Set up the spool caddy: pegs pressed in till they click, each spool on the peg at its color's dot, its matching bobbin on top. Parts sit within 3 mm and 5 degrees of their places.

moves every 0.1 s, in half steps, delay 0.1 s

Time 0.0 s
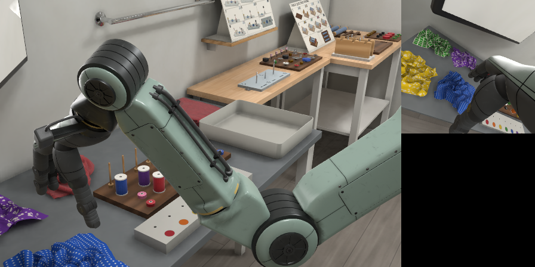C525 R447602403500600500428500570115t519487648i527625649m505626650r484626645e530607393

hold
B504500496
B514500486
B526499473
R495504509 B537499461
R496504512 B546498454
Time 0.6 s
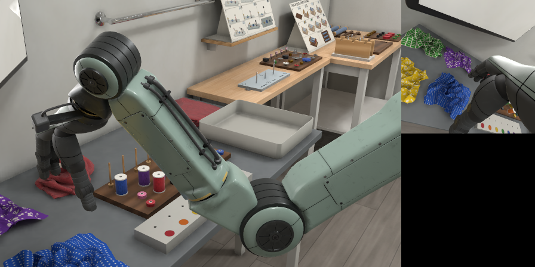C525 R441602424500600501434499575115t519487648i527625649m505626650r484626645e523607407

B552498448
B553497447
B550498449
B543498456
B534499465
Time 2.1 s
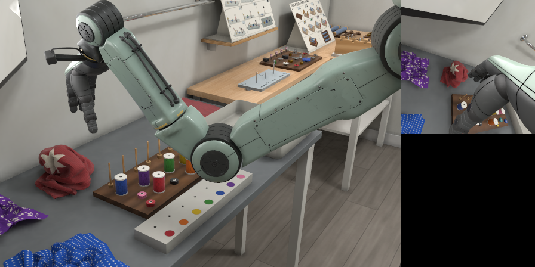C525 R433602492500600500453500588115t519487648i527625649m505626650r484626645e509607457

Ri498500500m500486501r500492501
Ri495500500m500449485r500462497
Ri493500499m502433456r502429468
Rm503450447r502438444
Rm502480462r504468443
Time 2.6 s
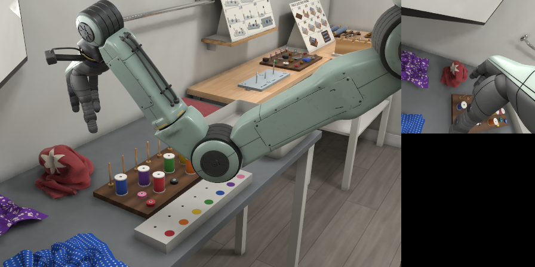C525 R433602492500600500453500588085t519487648i520625648m507557609r485555613e509607457

Rr501493467
Rm500499493
Rm500500495r500500496
hold
hold
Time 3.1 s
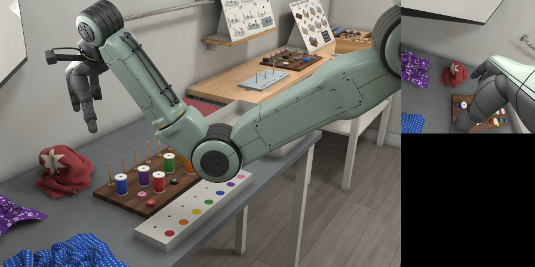C525 R433602492500600500453500588083t520487647i520625648m508553590r486548580e509607457

R526510515504496506500t500503501i500490502
R552522531509492510500t500507501i500487502
R572532546507494509500t500510501i500486501
R584536555503496503500t500510500i500489500
R587538556501496498500t500510500i500489499
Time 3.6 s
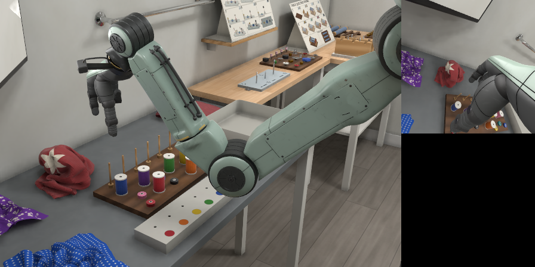C525 R448608502494600505449493586064t520498649i520608650m508553590r486548580e522620461

R584538555t500510500i500490494
R583538557499498497500t500510500i500490488
R585538557498498495500t500510496i502491484
R585538557496498494500t500510489i502491487
R585538557496498494500t501510484i502491493
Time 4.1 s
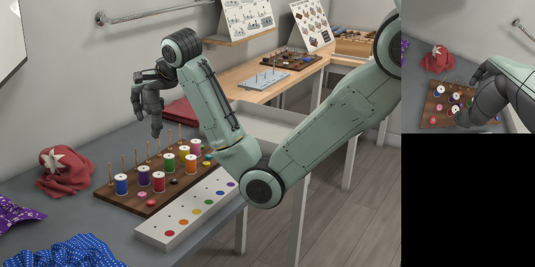C525 R471619517496600503447495585038t520515644i522590633m508553590r486548580e539631468

R585536557496496494500t502509484i501491498
R585536557496496494500t502509491i501490500
R583536557t501510496i501495500
R580536553499498497500t500509499i500495500
R564528540500496500500i500496500
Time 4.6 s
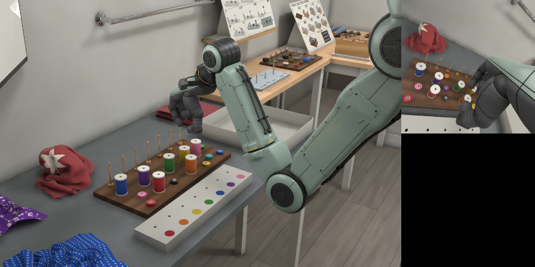C525 R492628531500600500444500583018t522529629i523579631m508552589r486548580e553636473

R545518528500496500500t500505500
R522510515t500505500i500499500
Rt501503498i501493497m500500499r500500499
Rt500498500i500499500m501500500r501500500
Rt500501500m500500501
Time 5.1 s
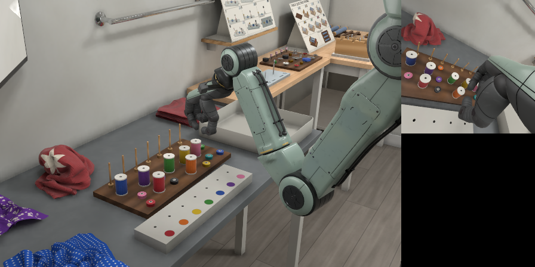C525 R501632536500600500442500582007t523536628i524573630m508552589r486548579e561639473

R499500504t500502500i500499500m500500501
R494504526502496501500t500501500i500501500
R488508553502490501500i500500499r499500500
R480514578502488501500t500501500i500501500
R476518594501488503500
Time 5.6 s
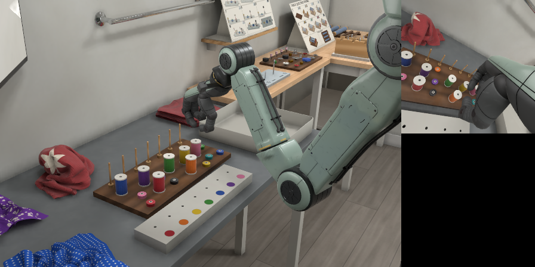C525 R499633545500600501439499579008t522536628i524574630m508552590r487548579e560638476

R476518598501490503500i500501501
R476518598503490503500
R475518596503488503500
R475516596504488501500
R476516598506490502500
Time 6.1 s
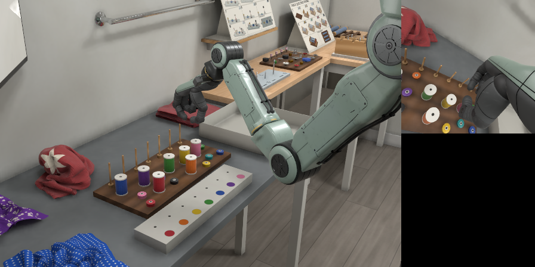C525 R491638574499600501429499571006t523538628i524575631m508552590r486548579e556627495

R474518597505490504500
R477522592503490503500
R478526584503490503500
R484544569505490504500
R486566552505490504500
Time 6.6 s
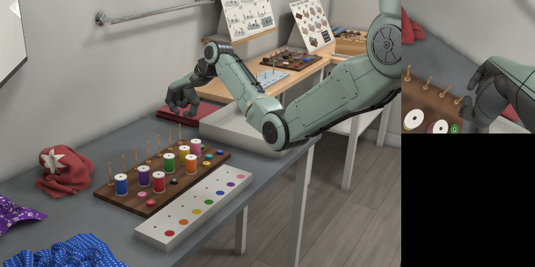C525 R485646598497600501422497563006t523538628i524575631m508552590r486548579e553614509

R492570531505490504500
R497556512505490504500
R499532502504494501500
R500512500502498501500
hold
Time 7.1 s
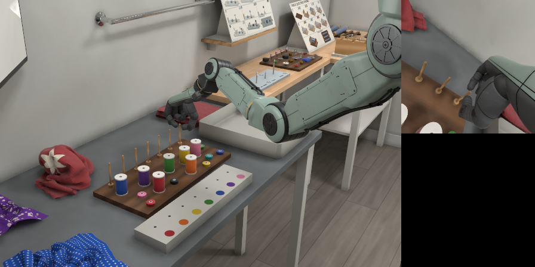C525 R484659602496600503418495557006t523538628i524575631m508552590r486548579e553612511

hold
Ri500499500
Rt499503501i500496500
R498500499t499504501i500495500
Rt500504500i501495500
Rt501504500i501495500
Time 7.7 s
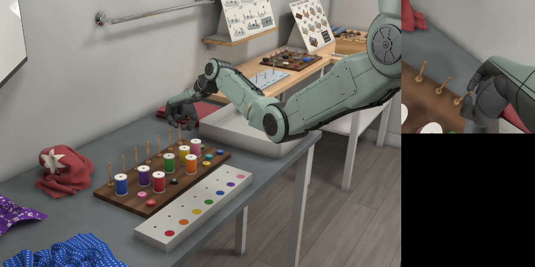C525 R484659602495600503418494557001t522542629i524570631m508552590r486548579e553612511

Rt500503500i500495500
Rt500503500i500495500
Rt500504500i501495500
Rt500501499i500498499
Rt501503497i501497497m500500497r500500498
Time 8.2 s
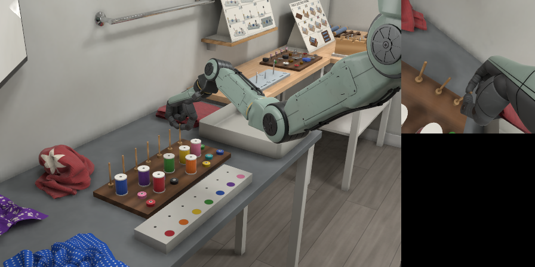C525 R484659602495600503418494557000t522545630i525565632m508552590r486548579e553612511

Rt501506496i501494496m500499496r500500496
Ri501494496
Rt501507497i501494497m500500496r500500497
Rm500500496r500500497
Ri501493497m500500496r500500497
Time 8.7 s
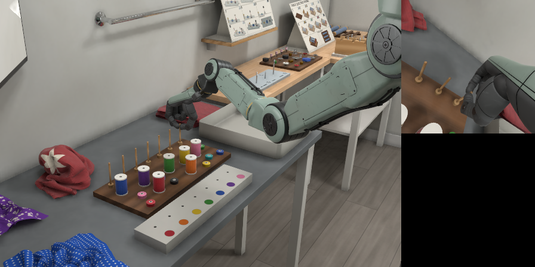C525 R484659602495600503418494557000t522545628i525564630m508552583r486548574e553612511

Rm500500496r500501497
R501488498m500500496r500501497
R501472498m500500496r500501497
R506450491m500501497r500501497
R512430481502500501500
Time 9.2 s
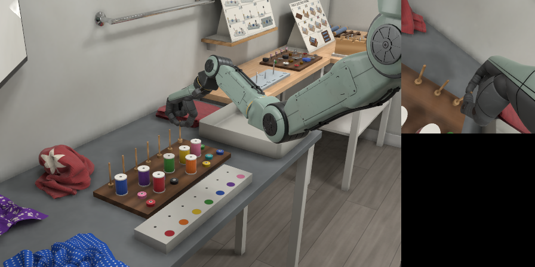C525 R484653601495600504418494557000t522545628i525564631m508552577r486550569e554613511

R524430466
R537444450i501493496m500501499r500502499
R547462437
R554486423498498499500
R562504413
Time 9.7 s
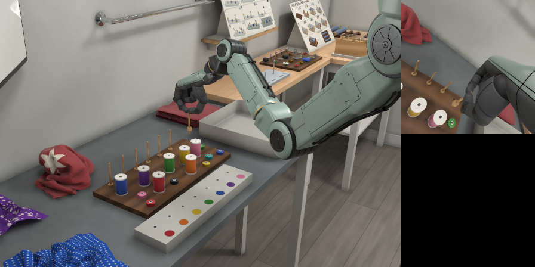C525 R493639589494600506419492557000t522545628i525564631m508554576r486552568e558620505

R563514411498500499500
R563518411
R563520411
R563522411498498499500
R562524413
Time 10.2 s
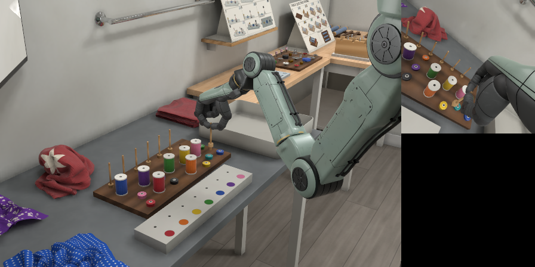C525 R510643565494600506419491557000t522545628i525564631m508554576r486552568e569636486

R556528423498500499500
R539530445
R524526466
R510514487
hold
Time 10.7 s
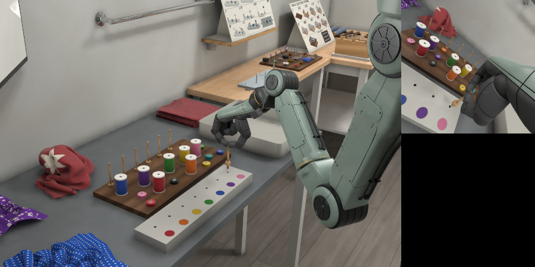C525 R521650549494600506419491557000t522545628i525564631m508554576r486552568e579644468

hold
R500502500512500507500
R500502500523500511500
R501500498518500509500
hold
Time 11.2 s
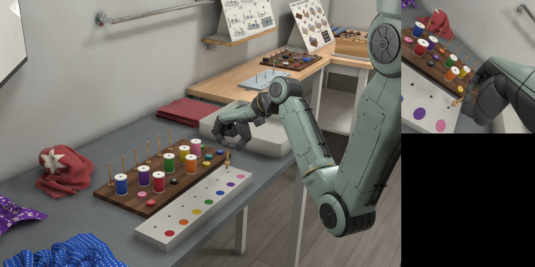C525 R521650550488598517419481556000t522545628i525564631m508554576r486552568e582646461

hold
hold
hold
R501500496511500504500
R501500496520500508500
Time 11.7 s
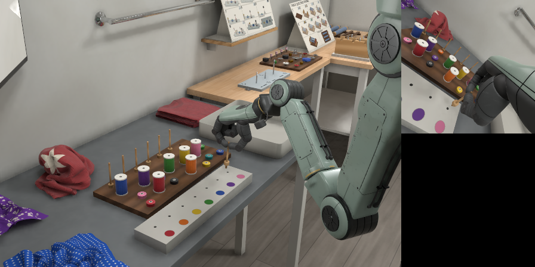C525 R521650550487597520420477555000t522545628i525564631m508554576r486552568e583647458

R501500496515500506500
hold
hold
hold
R500500500506500507500
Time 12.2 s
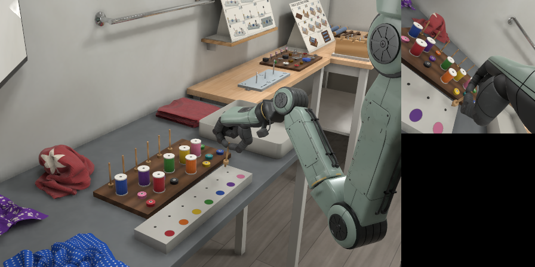C525 R521650550484595527420472553000t522545628i525564631m508554576r486552568e585647454

R503500499512500513500
R504502500516500515500
R504502500514500514500
R503502499507500509500
hold
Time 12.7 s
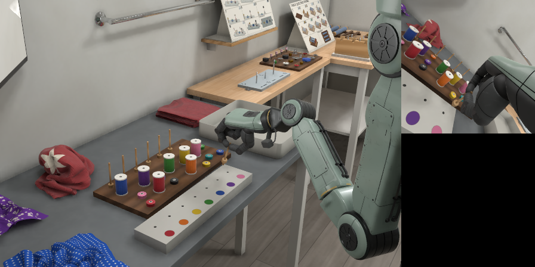C525 R521650550473589536424457549000t522545628i525564631m508554576r486552568e588648445

hold
hold
R497500501488500491500
R496498500476498484500
R495498502473498481500
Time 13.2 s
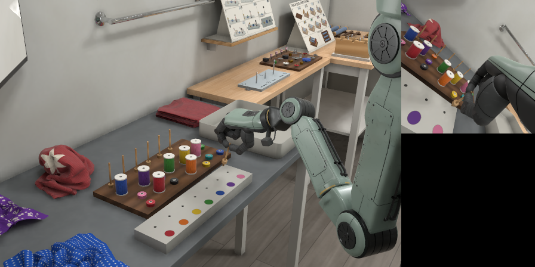C525 R521650550478593528422466552000t522545628i525564631m508554576r486552568e586648451

R497498503473500481500
R497496503471500480500
R497496501472500483500
R497498501483500489500
hold
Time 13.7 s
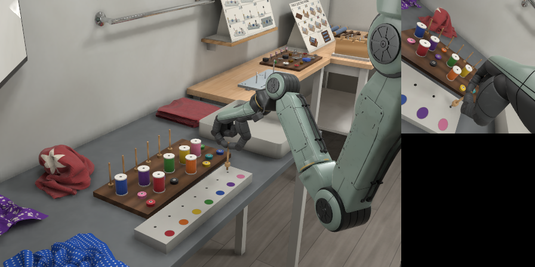C525 R521650549493600507418490557000t522545628i525564631m508554576r486552568e580645466

hold
R500502500
R502508501
R502508501
R500506500
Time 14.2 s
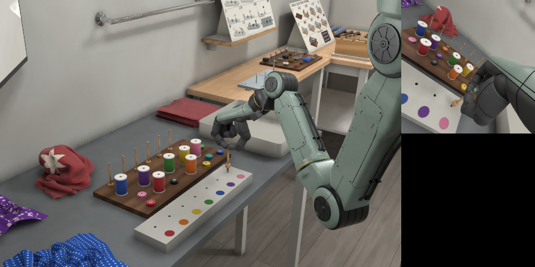C525 R521651549494600506418492557000t522545628i525564631m508554576r486552568e579645467

R500506500
R500506500
R500506500
R500506500
hold
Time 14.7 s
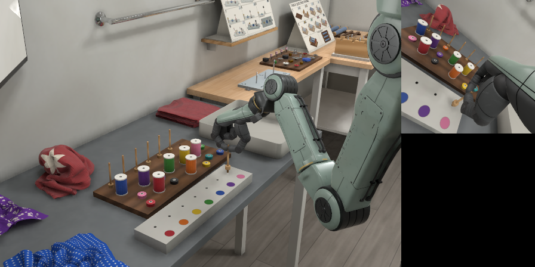C525 R521653549494600506418492557000t522545628i525564631m508554576r486552568e580645466

hold
R500504500t502509497i502491494r500499500
R499506502t503516492i503484489m500500501r500499501
R500508500t504521488i505479485
R500510500t504522487i505479484
R500514500i504478484m500500499r500500499
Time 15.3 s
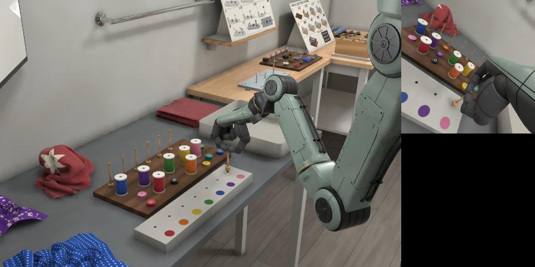C525 R521653549494600506418491557000t522545628i525564631m508554577r486551568e580645466

R500514500
R500516500i505478484
R500520500
R500520500
R500520500
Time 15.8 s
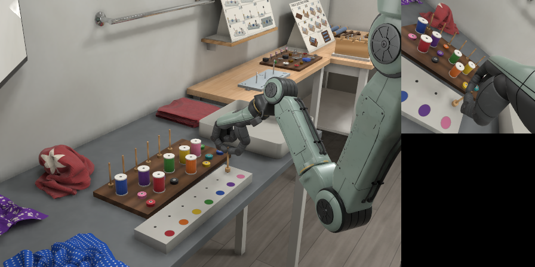C525 R521655549494600506418491557000t522545628i525564631m508554576r486551567e580645465

hold
hold
R500510500t502512495i502488493
R500504500t500501500i500499500
R500502500t500499500i499500500
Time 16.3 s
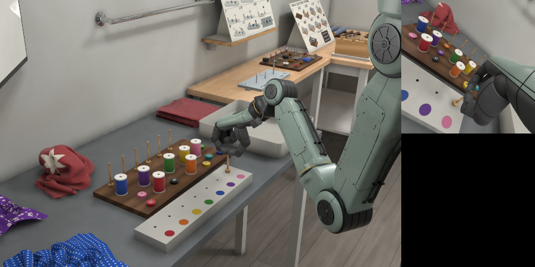C525 R521656549494600506418491557000t523546628i526564631m508554576r486551567e580645465

R498498499t499498500i497501500
Ri499501500
R499492502t500499500i500502500
R499470504t500495500i499506499m500500501r500500501
R493450508t500491501i499509499m500499506r500498506
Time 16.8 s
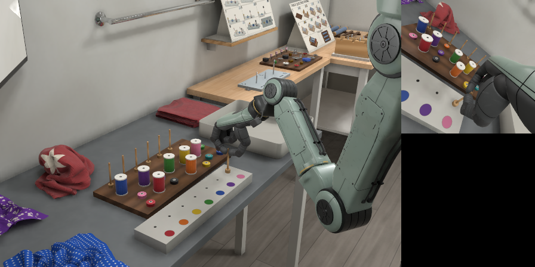C525 R521655549494600506418492557000t522543628i525566631m508554576r486551567e580645465

R469452529t500492500i499507500m500500507r500499506
R443466551498500499500t500498500m500500507r500499507
R429482564t500502500m500500507r500499506
R426494567t500503500m500499506r500499505
R426498567500500500500r500499503
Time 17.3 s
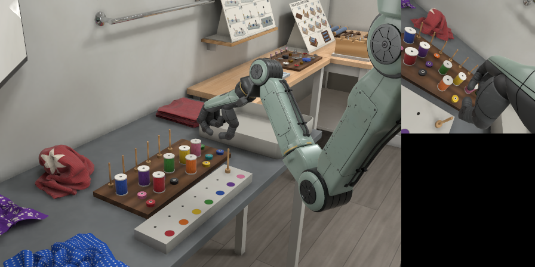C525 R510645559494600505418493557008t522536629i524574631m508553585r486549576e571639480

R426498567m500500502
R425498569
R425498569502500501500r500500501
R426502567
R429512564502500501500
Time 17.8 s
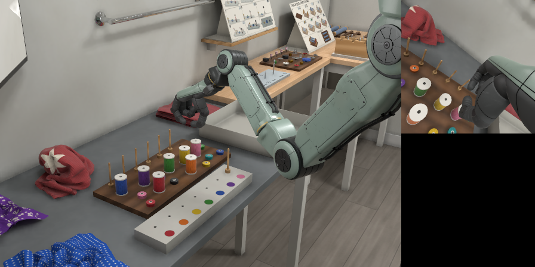C525 R487644580496600503418494557006t522538629i524575631m508552589r486548580e556624499

R443540553
R459564538
R479564520502500501500
R495548507
R500526500
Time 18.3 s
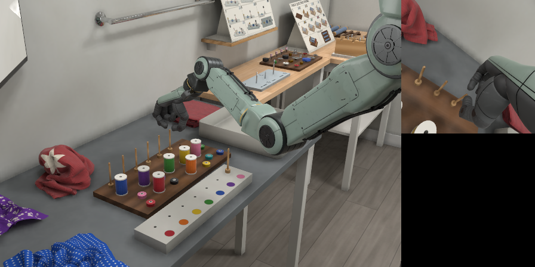C525 R476657591496600503418496556006t522538629i524575631m508552589r486548580e550617505

R502510501501502503500
R500502500
hold
hold
hold
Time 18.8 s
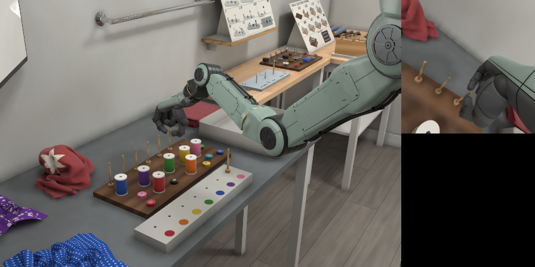C525 R476659591495600503418494557006t522538629i524575631m508552589r486548580e551618504

Rt500503500i500496500
Rt500504500i500495500
Rt500504500i500495500
Rt500503500i501495500
Rt500503500i501495500
Rt500503500i501495500
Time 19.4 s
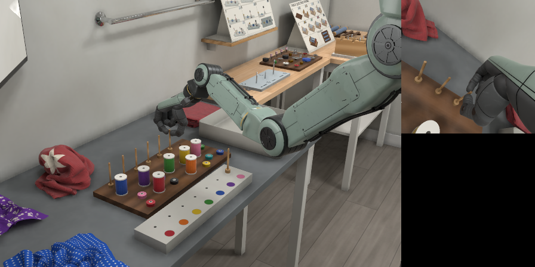C525 R476659591495600503418494557000t522543629i525567631m508552589r486548580e551618504

Rt500504500i500495500
Rt500501499i500499499
Rt501503497i501497497m500500498r500500497
Rt501506496i501494495m500500496r500500496
Ri501493496
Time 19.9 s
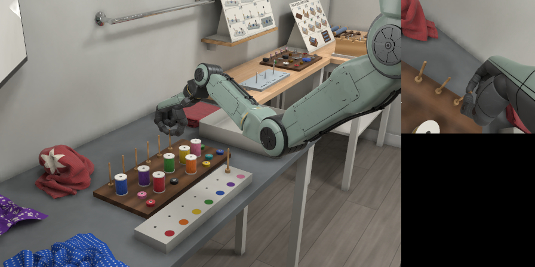C525 R476659591495600503418494557000t522545628i525565630m508553588r486548578e551618504

Rt501506497m500500496r500500496
Rm500500496
Rm500500496r500500497
Rm500500496r500501497
R503490499
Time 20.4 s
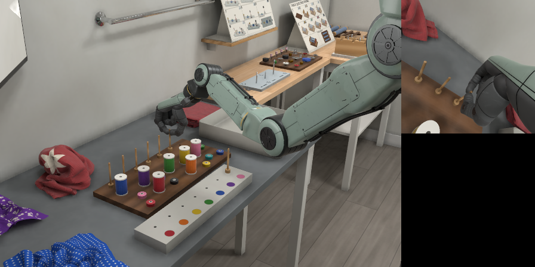C525 R476659591495600503418494557000t522545628i525564630m508553581r486548573e551618504

R503476499m500500496r500501497
R505454493
R510432485m500501497r500501497
R521426468
R535438449500500500500
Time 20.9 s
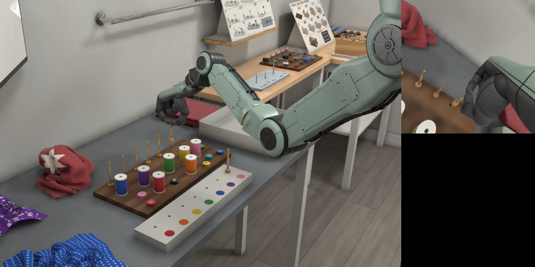C525 R478645587495600504418494557000t522545628i525564630m508554576r486550568e552619503

R547454435r500502499
R557476421500500500500
R562496413
R564508409
R564512409498498499500
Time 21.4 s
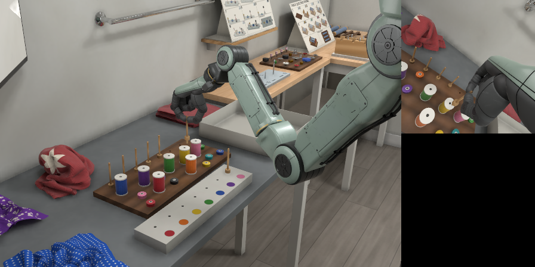C525 R494639566494600506419492557000t522545628i525564630m508554576r486552567e562633488

R565514407
R564518409
R561528412
R554536423499500497500
R538540448
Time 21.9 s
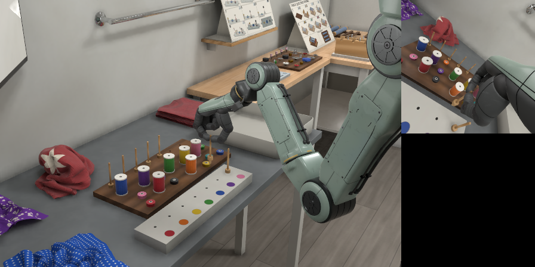C525 R509644544494600506418491557000t522545628i525564630m508554576r486552567e573642471

R520536471
R507522488
hold
hold
R500500500
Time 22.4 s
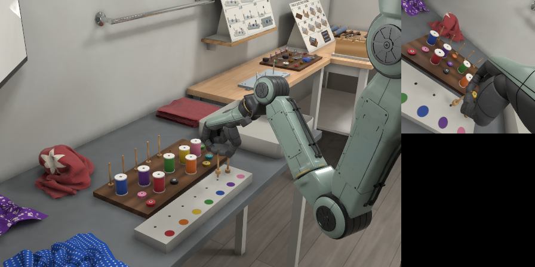C525 R513650538494600506418492557000t522545628i525564630m508554576r486552567e579646461

R500502500
R498506499
R498508499
R498508499
R500508500
R500506500
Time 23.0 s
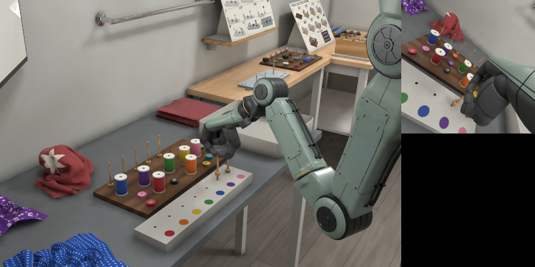C525 R513652538494600506418492557000t522545628i525564630m508554576r486552567e579646460

R500504500
R500506500
R500506500
hold
hold
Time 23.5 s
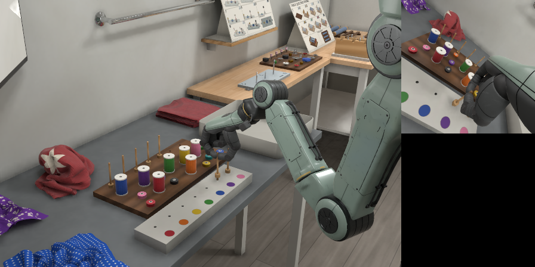C525 R513653538494600506418492557000t522545627i525564630m508554576r486552567e579646460

R501504503t501508497i501492496r500499501
R501506503t502516492i503485491m500500501r500499502
R502508501t503521488i504480487r500499501
R500510500
R500514500t504521488i505479486m500500499r500500499
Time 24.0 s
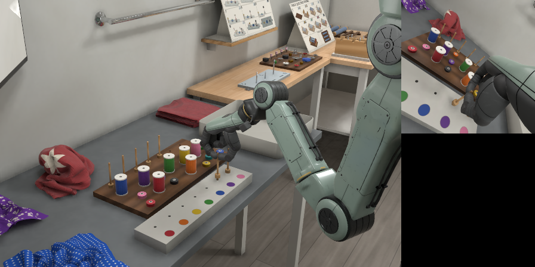C525 R513654538494600506418492557000t522546628i525564630m508554577r486551568e580646460

R500514500t504522487
R500516500r500501499
R500520500500500500500
R500522500
R501522498
